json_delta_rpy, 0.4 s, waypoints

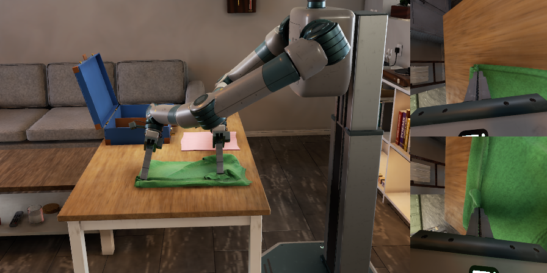R 402 49 29, 0 64 -77, 0 -77 -64, 3. L 689 76 27, 19 59 -78, 15 -81 -57, 3. Base. Camera 472 1636 701, -1 -95 -32, -100 2 -2

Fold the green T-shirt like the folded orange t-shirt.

{"right": {"position": {"x": -0.1, "y": 0.2, "z": -0.7}, "grip": 0.08}, "left": {"position": {"x": 0.0, "y": 0.2, "z": -0.1}, "grip": 0.11}, "base": {"forward": 0.0, "left": -0.1, "turn_left": 0.0}}
